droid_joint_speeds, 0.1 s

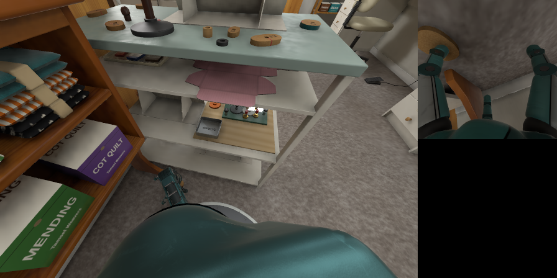R joints -7 8 83 -13 -80 -84, 465 90 62, 15 48 -86, -14 87 46, 148, tips 0 -84 152, 73 42 153, -73 42 152. Torso joints 27. Base. Head -24 52. Camera 98 -31 915, 56 -25 -79, -41 -91 0

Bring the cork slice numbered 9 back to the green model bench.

[-0.14, -0.03, 0.02, -0.12, -0.12, 0.57, 0.00, 0.000, 0.000, 0.000, 0.000, 0.000, 0.000, 0.000, 0.000, 0.000, 0.000, 0.000, 0.000, 0.00, 0.00, 0.00]
